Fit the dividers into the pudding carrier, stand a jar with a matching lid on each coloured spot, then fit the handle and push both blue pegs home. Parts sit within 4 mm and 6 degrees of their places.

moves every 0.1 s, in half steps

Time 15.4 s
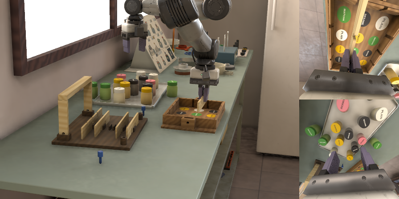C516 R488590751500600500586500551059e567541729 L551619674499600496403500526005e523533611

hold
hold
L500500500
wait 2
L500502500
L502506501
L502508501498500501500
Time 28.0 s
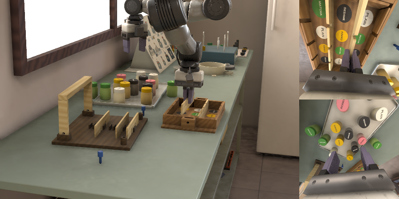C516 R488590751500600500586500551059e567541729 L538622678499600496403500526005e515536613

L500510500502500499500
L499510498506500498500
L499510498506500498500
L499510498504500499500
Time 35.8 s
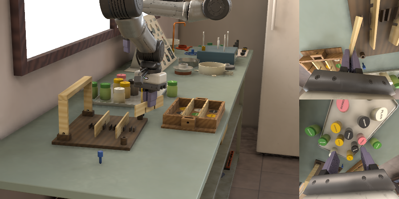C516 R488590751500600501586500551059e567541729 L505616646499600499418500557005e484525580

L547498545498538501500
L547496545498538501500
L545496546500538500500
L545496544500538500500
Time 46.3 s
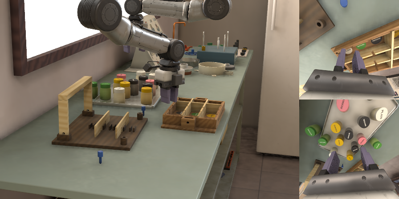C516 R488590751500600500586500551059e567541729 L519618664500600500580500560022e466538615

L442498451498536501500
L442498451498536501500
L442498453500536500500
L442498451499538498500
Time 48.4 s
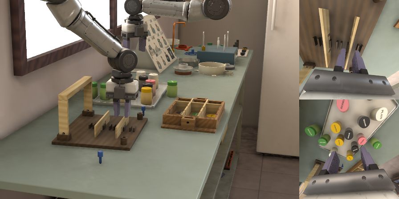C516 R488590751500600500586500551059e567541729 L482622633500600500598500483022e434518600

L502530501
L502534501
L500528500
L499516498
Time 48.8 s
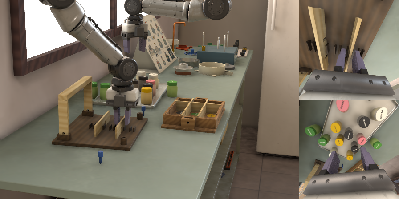C516 R488590751500600500586500551059e567541729 L482628633500600500599500483022e437521603

L499506498
hold
hold
L500500500500502500478
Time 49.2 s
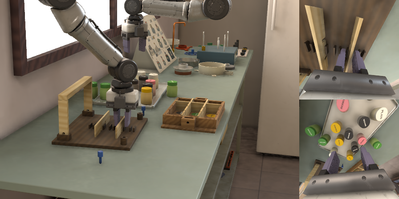C516 R488590751500600500586500551059e567541729 L482629633500600500598500483022e437521603

hold
hold
hold
hold
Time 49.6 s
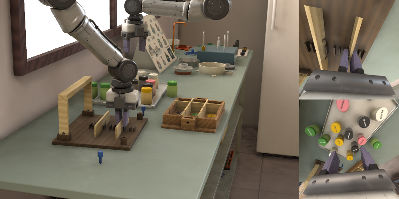C516 R488590751500600500586500551059e567541729 L482629633500600500598500482005e437521603

hold
hold
hold
L500494500
L500486500
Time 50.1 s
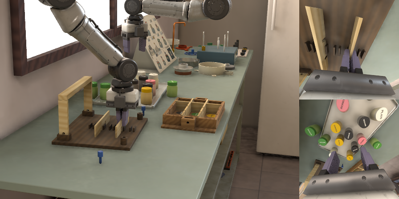C516 R488590751500600500586500551059e567541729 L482628633500600500598500482005e437521603

L503472503500498500500
L508458506500494500500
L521458515500484500500
L538472525500474500500
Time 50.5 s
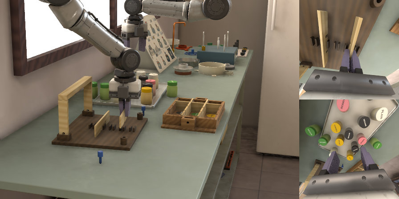C516 R488590750500600500586500551059e567541729 L485620635500600500600500490005e436519601

L550486534500466500500
L556492539502464499500
L553494538502464499500
L555494535502464499500
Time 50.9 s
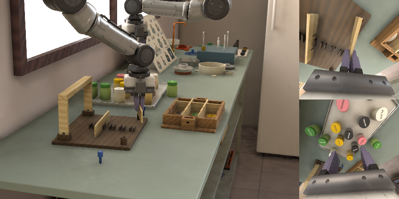C516 R488590751500600500586500551059e567541729 L497619643500600501599500517005e443524601

L555494535502464501500
L553494538502464501500
L553492538500464500500
L553492536500464500500
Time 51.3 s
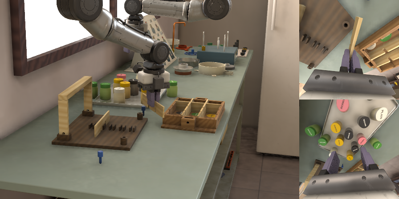C516 R488590751500600500586500551059e567541729 L508617651499600502590500543005e453530603

L555494535502464501500
L553494536502464501500
L553494538501464502500
L553494538501464502500
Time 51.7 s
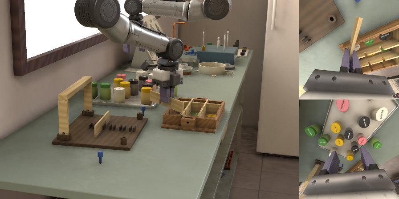C516 R488590751500600500586500551059e567541729 L520616659497600502575501566005e466535606

L555494535502464499500
L553492536502464499500
L553492536501464502500
L553492538501464502500
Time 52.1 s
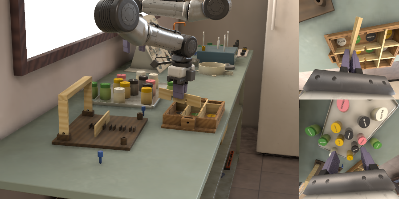C516 R488590751500600500586500551059e567541729 L530615666497600502558500582005e479539609

L555494535501464502500
L553494536501464502500
L548502533502468501500
L540514527502472499500
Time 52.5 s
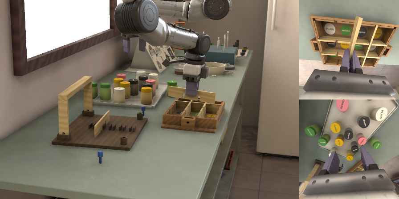C516 R488590751500600500586500551059e567541729 L542614674495600502532500595005e493540614

L527524518500482500500
L513524509500492500500
L502518501
hold
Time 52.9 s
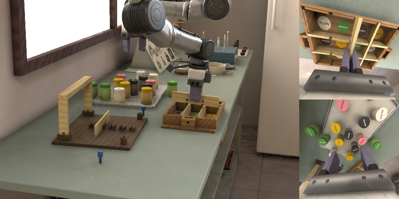C516 R488590751500600500586500551059e567541729 L544619676495600501526500597005e498541618

L500502500500500500500
hold
hold
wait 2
L502504499
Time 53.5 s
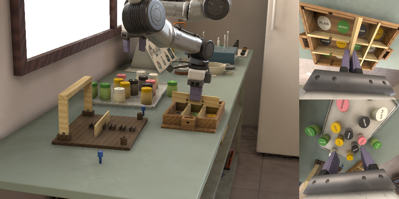C516 R488590751500600500586500551059e567541729 L545619676495600501526500597005e498541618

L502508501
L502510501
L500512500
L502512499
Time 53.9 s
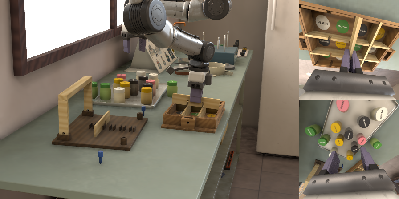C516 R488590751500600500586500551059e567541729 L545621676495600501526500597005e499541619

L504510499
L504510499
L502510499
L500510500499500496500
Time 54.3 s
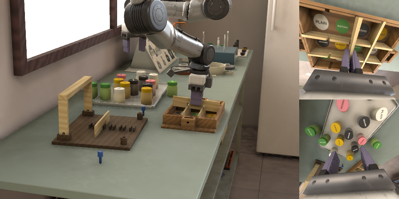C516 R488590751500600500586500551059e567541729 L545623676495600501526500597005e500541620

L499510502498500492500
L498510501498500492500
L498510501
L498512501
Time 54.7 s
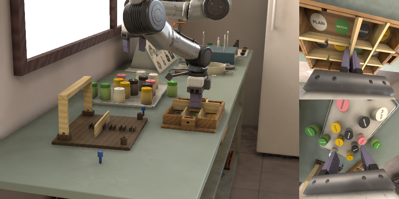C516 R488590751500600500586500551059e567541729 L545626676499600500526500597005e499541621

L498512501
L500512500
L500510500
L500510500
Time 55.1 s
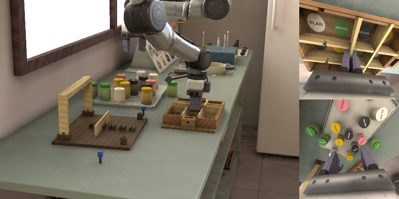C516 R488590751500600500586500551059e567541729 L545628676499600500526500597005e499541622

L500512500
L500512500
L500512500
L500508500
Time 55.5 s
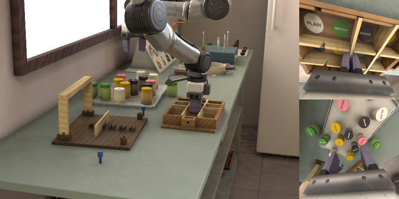C516 R488590750500600500586500551059e567541729 L545630676500600500526500596005e500541623

L500500500500500500500
hold
hold
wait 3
L500500500500500500517
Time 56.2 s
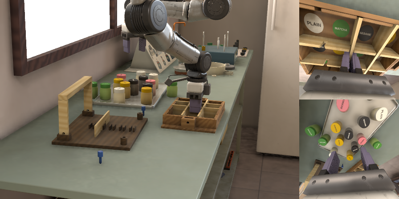C516 R488590751500600500586500551059e567541729 L545630676500600500526500596005e500541623

hold
hold
hold
hold
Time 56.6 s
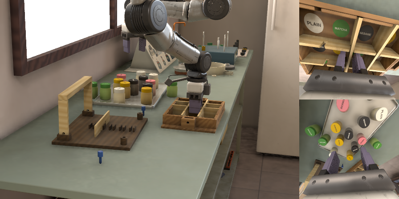C516 R488590751500600500586500551059e567541729 L545630676500600500526500596022e500541623

hold
hold
L500490500
L498478501
L496462499500502500500
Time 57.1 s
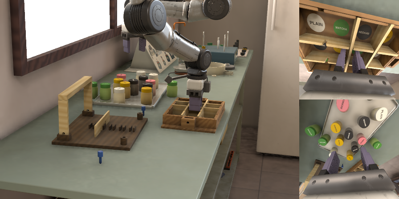C516 R488590751500600500586500551059e567541729 L545627676500600500526500596022e499541622

L490452494500506500500
L471460485500516500500
L450478474500526500500
L434490468500532500500
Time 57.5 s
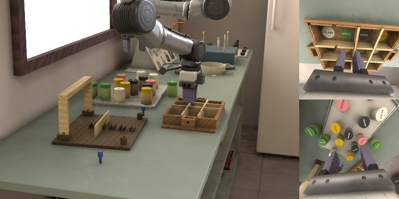C516 R488590751500600500586500551059e567541729 L539620673500600500537500593022e491541616

L429496465500536500500
L431498465498538501500
L431498466498538501500
L431498466500538500500
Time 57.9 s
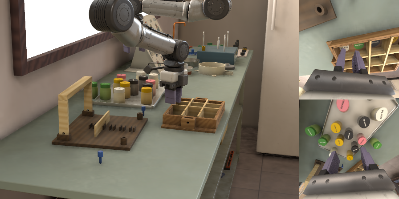C516 R488590751500600500586500551059e567541729 L524619666500600500561500579022e475538610

L429498465500538500500
L429498465500536500500
L431496465500536500500
L431496465500538500500
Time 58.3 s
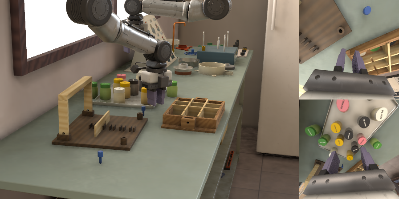C516 R488590751500600500586500551059e567541729 L507618657500600500582500557022e460533605

L431498466500538500500
L431498466499536498500
L431498466499536498500
L429498465500538500500
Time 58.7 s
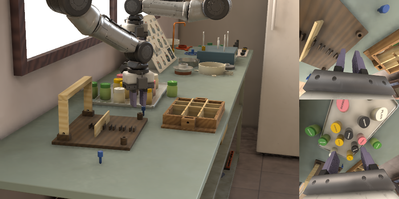C516 R488590751500600500586500551059e567541729 L492618649500600500595500531022e446526602

L429496465500538500500
L431496465500536500500
L431498465498536501500
L431498466498536501500
